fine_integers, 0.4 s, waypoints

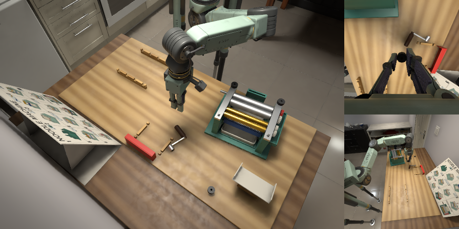R 731 -62 163, 0 0 -100, 92 -40 0, 23. Base. Camera 1196 -11 795, -54 -9 -83, -12 99 -3
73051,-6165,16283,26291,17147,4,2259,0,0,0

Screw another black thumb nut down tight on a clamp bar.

74777,4400,18585,20890,23494,3,0,-8,4,2
